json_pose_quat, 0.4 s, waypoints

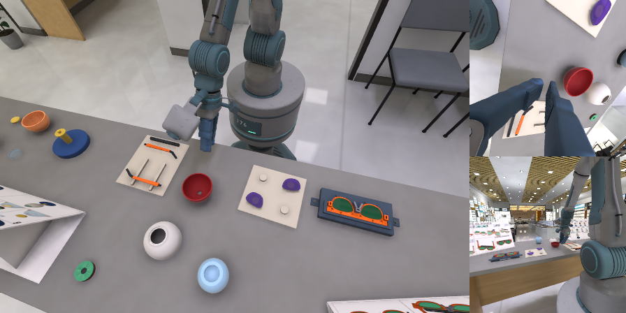R 475 51 88, 37 7 -93, 88 30 37, 10. Base. Camera 761 366 644, -45 -33 -83, -54 84 -5
{"arm": {"position": [0.475, 0.051, 0.088], "rotation": [0.132, 0.577, 0.794, 0.138], "gripper": 0.010}, "base": [0.000, 0.000, 0.000]}

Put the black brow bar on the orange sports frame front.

{"arm": {"position": [0.497, -0.108, 0.060], "rotation": [0.112, 0.591, 0.788, 0.131]}}
